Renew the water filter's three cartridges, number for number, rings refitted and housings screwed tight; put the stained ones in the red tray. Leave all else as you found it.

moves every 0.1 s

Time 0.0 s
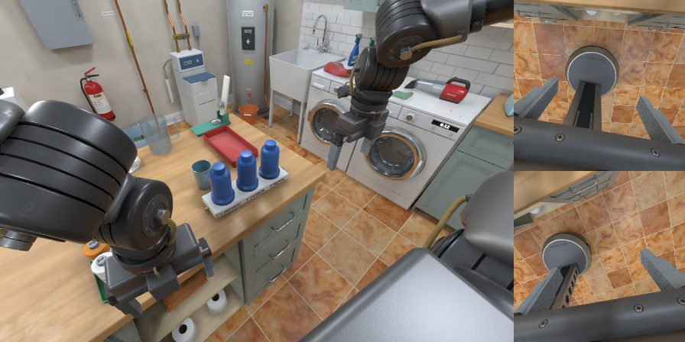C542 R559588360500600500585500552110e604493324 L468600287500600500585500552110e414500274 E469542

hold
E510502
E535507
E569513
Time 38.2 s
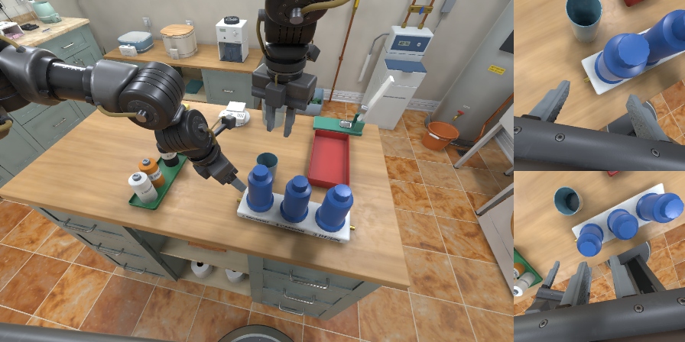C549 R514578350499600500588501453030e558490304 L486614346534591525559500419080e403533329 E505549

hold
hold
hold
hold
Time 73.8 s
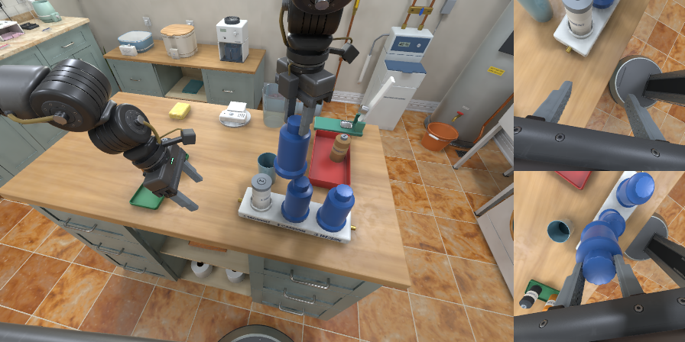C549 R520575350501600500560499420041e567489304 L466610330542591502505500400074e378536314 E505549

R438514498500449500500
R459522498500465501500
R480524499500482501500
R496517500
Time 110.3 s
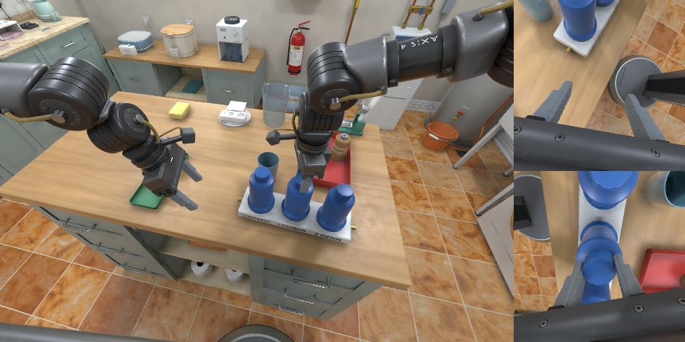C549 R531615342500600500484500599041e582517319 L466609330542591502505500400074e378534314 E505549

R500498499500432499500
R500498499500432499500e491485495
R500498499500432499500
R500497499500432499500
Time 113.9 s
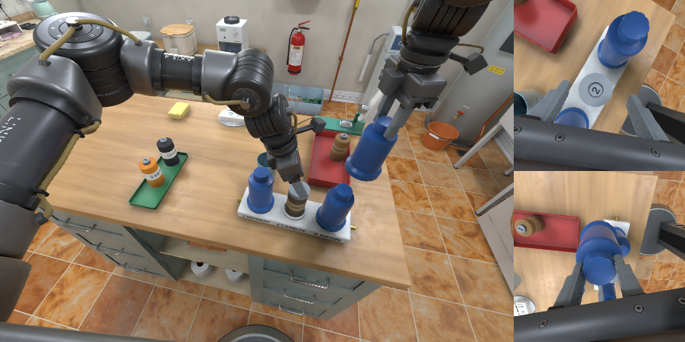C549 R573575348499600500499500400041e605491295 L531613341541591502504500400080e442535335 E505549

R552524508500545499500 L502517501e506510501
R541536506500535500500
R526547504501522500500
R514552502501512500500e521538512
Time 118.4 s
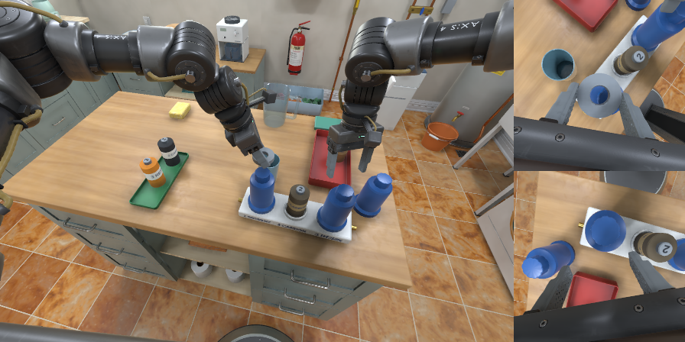C549 R556609345504597475401500486080e591517317 L504605357542590509522500402057e418530332 E505549

R431506487486549502500e476521513 L441512531500489501500e456510489
R437514489488544503500 L442512531500490500500e460509488
R457522493491530503500 L440512532500490500500
R478524498495516502500 L439513533500490500500
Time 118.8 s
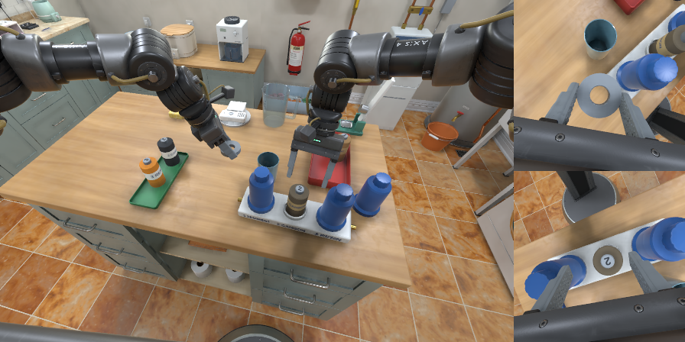C548 R532613341484591463409501542080e584527322 L480609369540591514535500406057e401534328 E505549

R494517500 L440513532500489501500
L440513531501489501500
R501501499 L440511531501489501500
L439512531501489500500e481507490
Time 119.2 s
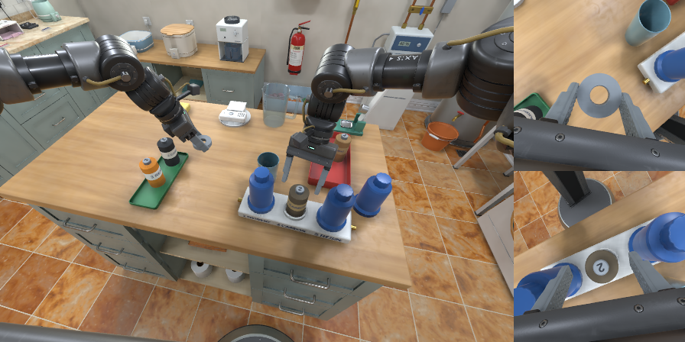C549 R530617341481591462411501546080e584531323 L457614381537591520547500412057e390538323 E505549

L439512531500490500500
L440512532500490500500
L442512531500490500500
L445511529500490501500
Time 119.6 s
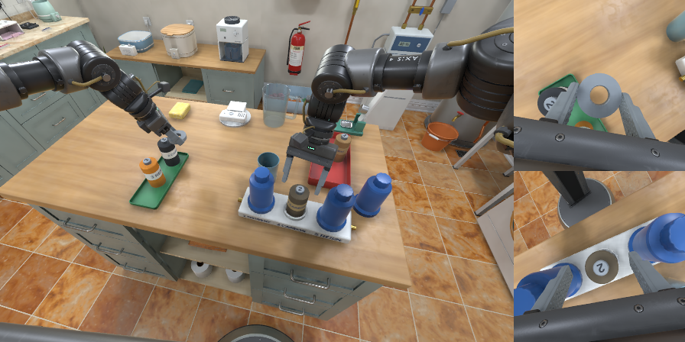C549 R530617341481591462411500546080e585531323 L434619393535591524558499419057e386541321 E505549

R501500500 L455509523501492501500
L469506516501494501500
L484503509
hold
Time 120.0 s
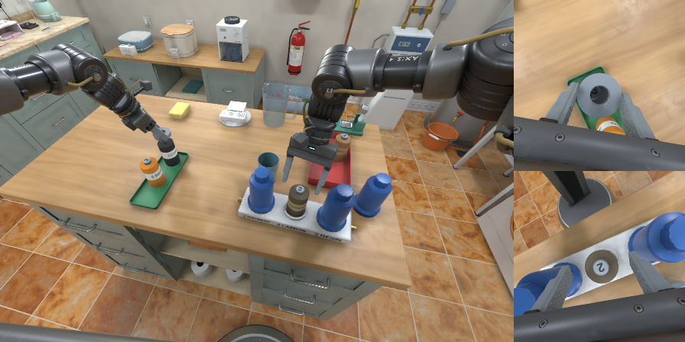C549 R531617341481591462411500546080e585531323 L421622400532591528565500424057e386544321 E505549

L500500500500500500500
hold
hold
L500501500
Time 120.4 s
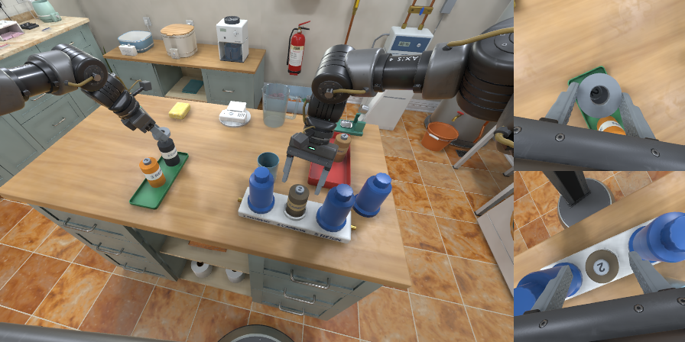C549 R531617341481591462411500545080e584531323 L420622400532591528565500424057e386544321 E505549

L499503501
L499505501
L500506501
L500506501
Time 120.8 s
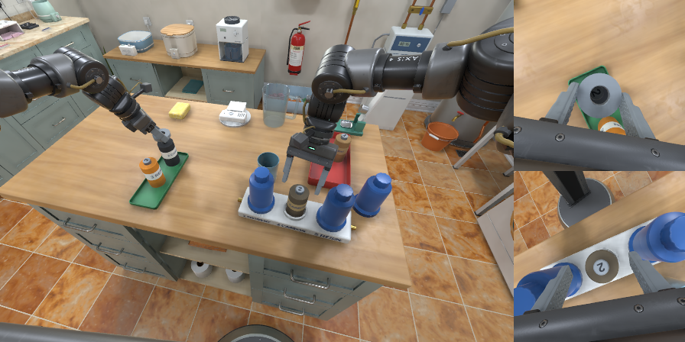C549 R531618341481591462411500545080e584531323 L420624401532591527565500424057e386545322 E505549

L500506502
L500506501
L500506500
L500506500
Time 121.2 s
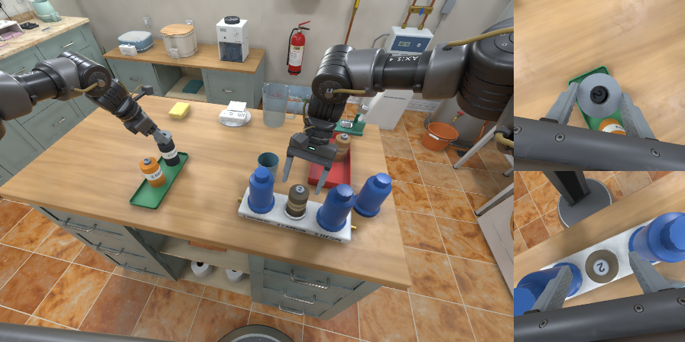C549 R531618341481591462411500545080e584531323 L420626401532591528565500424057e387546322 E505549

L499506500500500499500
L500506500
L500506500
L501506500
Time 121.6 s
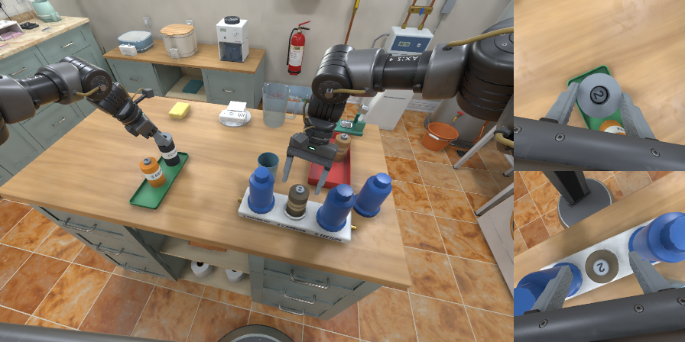C549 R531617341481591462411500545080e584531323 L420629401533590527565500424057e387548322 E505549

L500506500
L500506500
L500506500e501500501
hold
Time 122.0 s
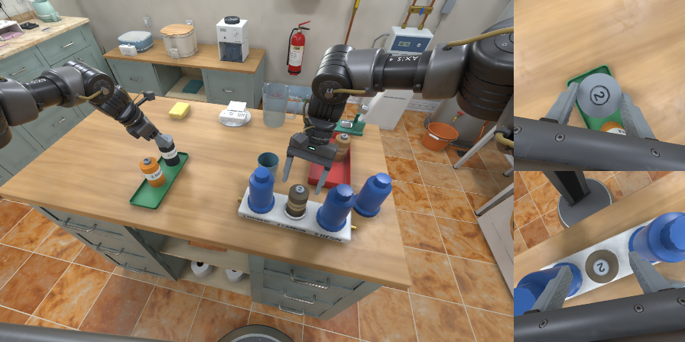C548 R531617341481591462411500545080e584531323 L420631401533590528565500424057e387549323 E505549

hold
hold
L500502500500500500511
hold
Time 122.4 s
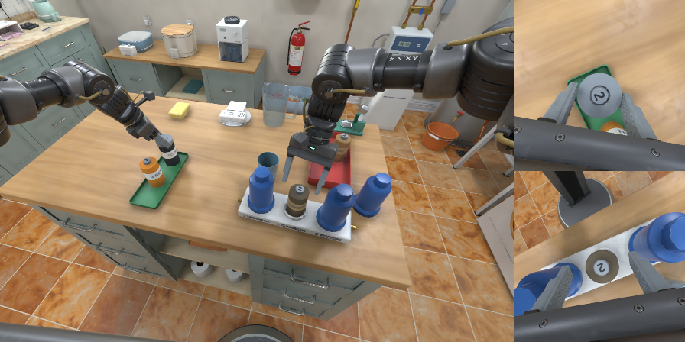C548 R531617341481591462411500545080e584531323 L420631401532590528565500424066e387548323 E505549

hold
hold
R500500500500500500493 L500499499
R500508500 L500505499
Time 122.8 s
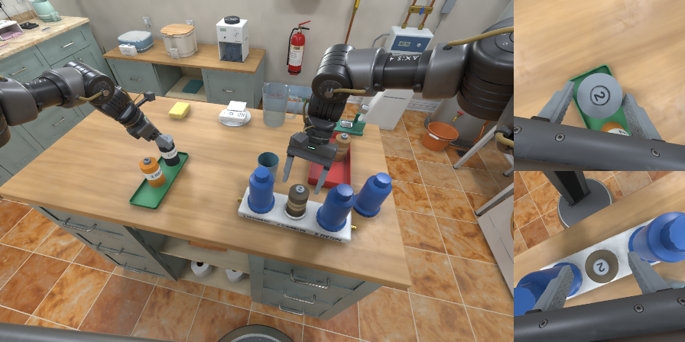C549 R530617341481591462411500545073e584531323 L420631401532590528565500424068e387549322 E505549

R501520502 L500513500
R501532502500500501500 L501522501
R501538502 L501527502500501500500
R500537501 L500527501
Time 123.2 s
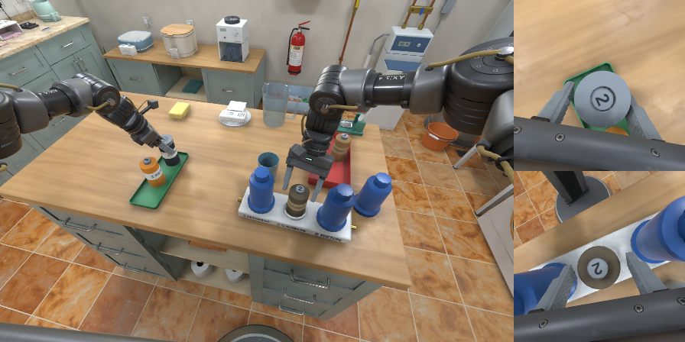C549 R531629341480590462411500546073e584538324 L420640402533590527565500424068e389553323 E505549

R500532500 L500522500
R500522500 L500513499
R500511499501500500471 L500506499500500501476
hold
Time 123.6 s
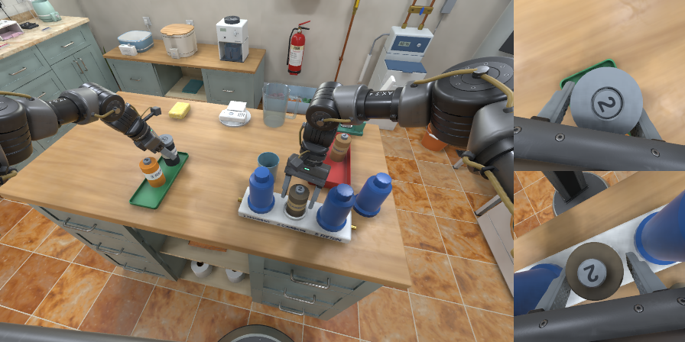C549 R531637342480591463411499545073e583545325 L420644402532591527564500423064e390557324 E505549

hold
hold
hold
hold
R500499500
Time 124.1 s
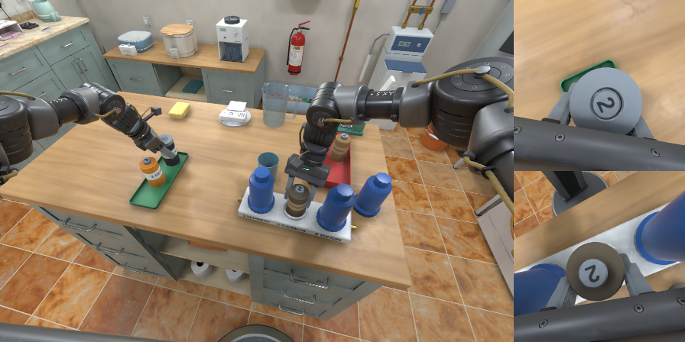C549 R531637342480591463411499545053e583545325 L420644402532591527564500423054e391557324 E505549

R500490500500501500500 L500490500
R501477501500502500500 L500478499
R505476510500517500500 L507461496500501500500
R511485524500536500500 L517450490500503500500
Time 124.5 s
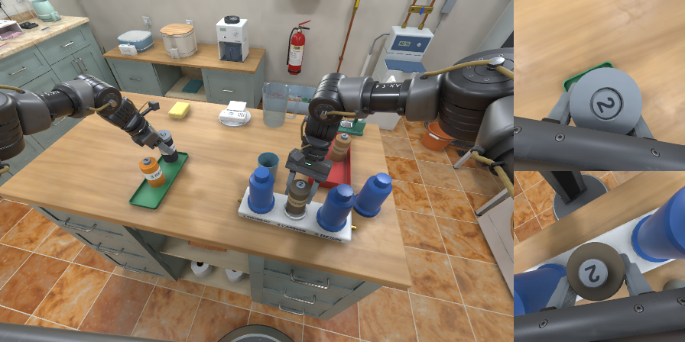C549 R531631343478591464414500551053e586542324 L421637401532591527564500423054e389553323 E505549

R518497535500552500500e549516488 L533450483500505500500e491467494
R521500540500557501500 L547459476500508500500e494473495
R522501541500559501500 L557469470499510500500e499479498
R521500541500558500500 L559473468499510499500e505481501
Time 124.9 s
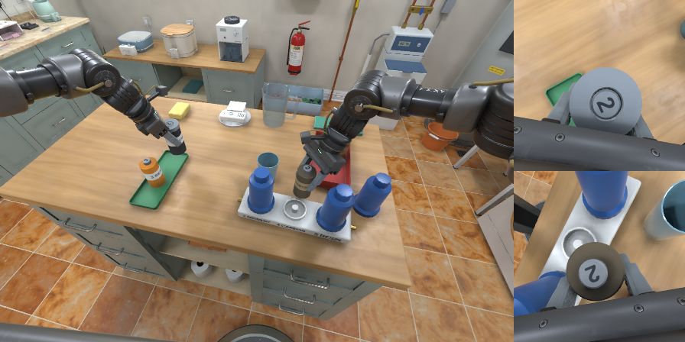C549 R537631357460591487468500595053e603549319 L435622393534591525557501418054e386543321 E505549

R521500541500558500500 L558475467499510499500
R522500541501558500500 L558475467499510499500
R524500540501558500500 L558475468500510500500
R526501540501558500500 L559475468500510500500
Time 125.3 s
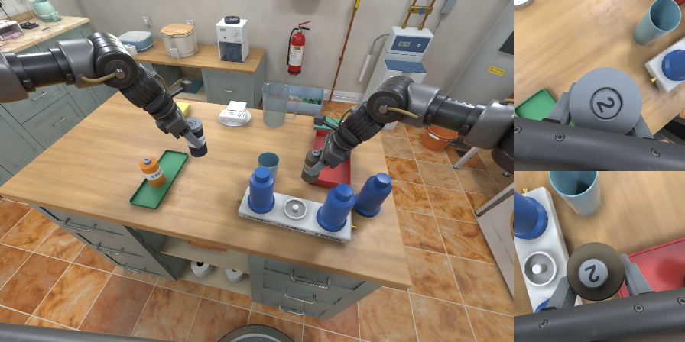C549 R547631373462591518544500590053e613555315 L458612381537591520546500411054e391536323 E505549

R526501539500557500500e496506502 L558475469500510500500e525483510
R527501539500558500500e486503507 L559475468499511499500e528482510
R526500538501558500500e476501512 L558475468499510500500e531481510
R527500536501557499500 L557476468500510500500e535483510
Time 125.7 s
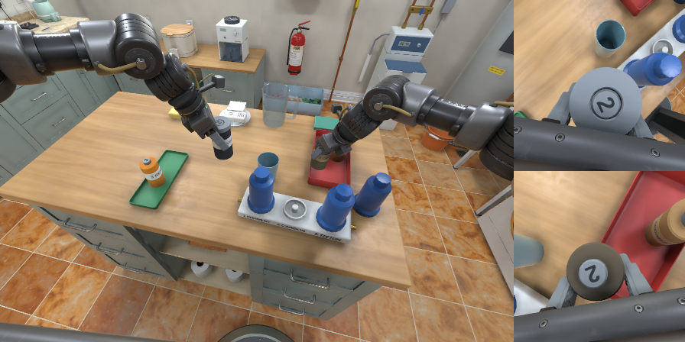C549 R557631388485591539594501535053e609557317 L480602369540591514534500406054e401530327 E505549

R523499530501549499500 L557475468500510500500e537482509
R519499524500540499500 L559474468500510499500e540482508
R511499513500524499500 L558474468500510499500e543481506
R505499505501511500500 L558475468500510500500
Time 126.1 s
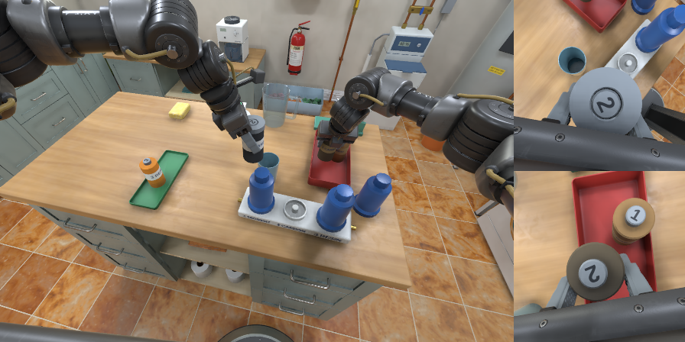C549 R565632397507591541598500481053e596558321 L503593358541591509522500402054e416523330 E505549

L558480467500510500500
L559487467500510500500
L552503471500509499500
L540521478500507500500
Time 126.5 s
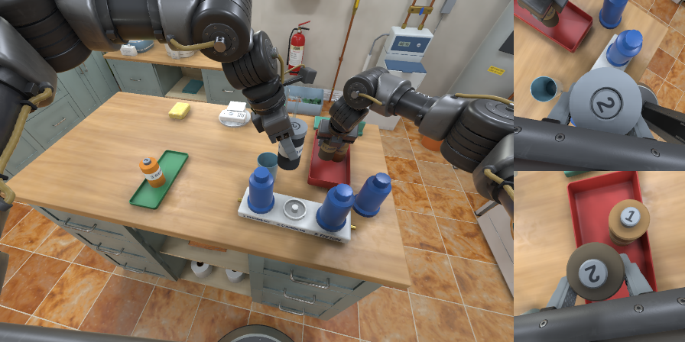C548 R565632398508590542598501479053e596558322 L524588346542591504509500400054e434519332 E505549

L524536486500504499500e525520506
L512544493500502499500
L504548497500501499500
L501549498
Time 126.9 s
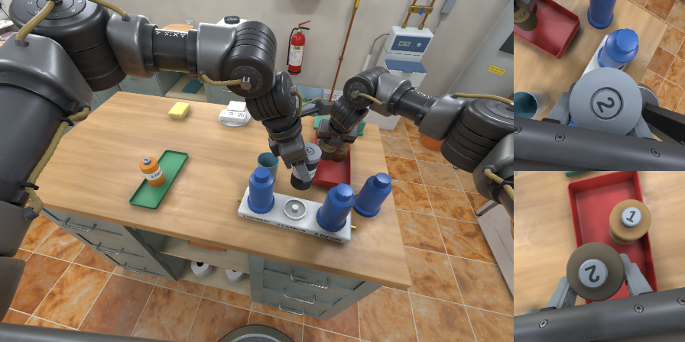C549 R565631397508590542598501479053e596558322 L531604342542591502505500400054e442529334 E505549

L500549499
L499549500
L499543500e505529503
L499536500e503522502
